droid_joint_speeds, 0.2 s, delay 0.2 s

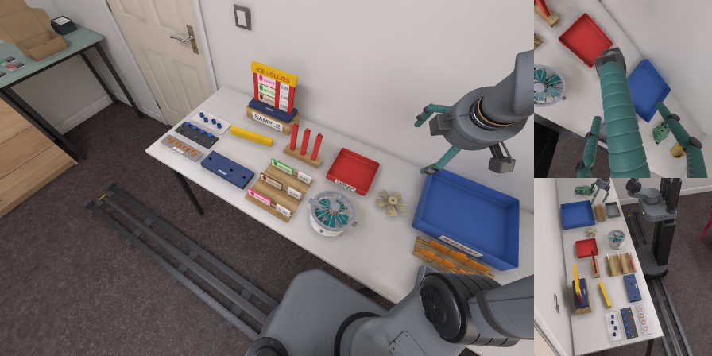R joints 26 -56 -7 109 -34 64 -71, 545 42 398, 47 0 -88, 88 0 47, 128. Torso joints 806. Base. Camera -1 204 827, 46 29 -84, 54 -84 0

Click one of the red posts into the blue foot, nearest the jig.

[0.02, 0.00, 0.00, 0.00, 0.02, -0.01, -0.03, 0.00, 0.000, 0.000, 0.177, 0.00]
